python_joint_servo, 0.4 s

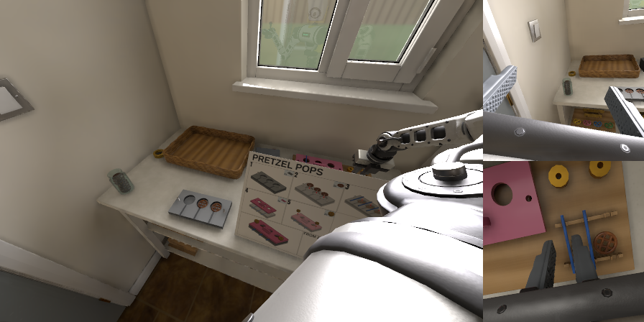R joints 50 103 -100 74 -69 31 20, 197 -719 86, 16 -23 -96, -82 -58 0, 21. L joints -5 38 64 113 114 -87 121, 339 423 423, 77 -63 -7, -61 -71 -35, 110. Torso joints 474. Base. Head -36 42. Camera 107 -49 574, 60 -44 -67, -59 -81 0
right.servo_j([0.870, 1.799, -1.745, 1.299, -1.212, 0.547, 0.345])
right.gripper.move(0.021)
left.servo_j([-0.090, 0.664, 1.115, 1.973, 1.982, -1.515, 2.113])
left.gripper.move(0.110)
torso.move(0.474)
base.move(0.000, 0.000, 0.000)
head.move(-0.630, 0.733)

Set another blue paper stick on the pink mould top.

right.servo_j([0.908, 1.838, -1.863, 1.277, -1.054, 0.498, 0.170])
